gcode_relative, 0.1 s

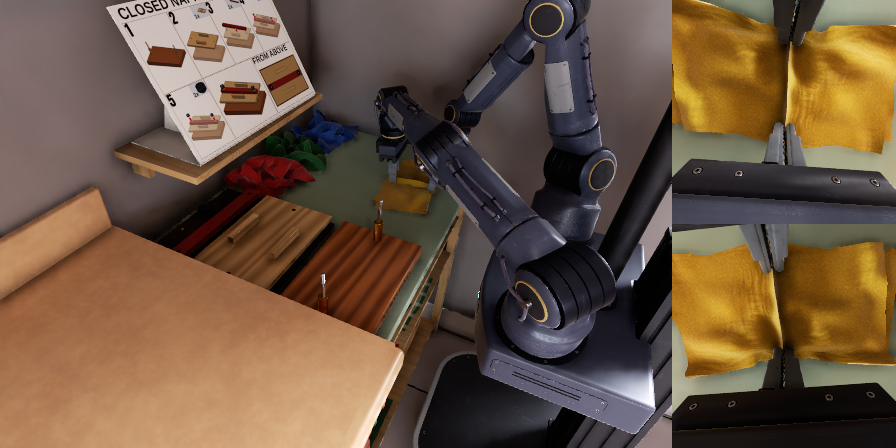R 383 -255 15, 19 0 -98, 5 -100 1, 2. L 494 -247 15, -10 0 -99, -6 100 1, 2. Base. Camera 161 797 680, 35 -71 -61, -89 -45 1

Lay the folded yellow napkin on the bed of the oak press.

T1 G91 G1 X0.0 Y0.0 Z0.0 A0.0 B0.0 C0.0 S1.4
T2 G91 G1 X0.0 Y0.0 Z0.0 A0.0 B0.0 C0.0 S12.0
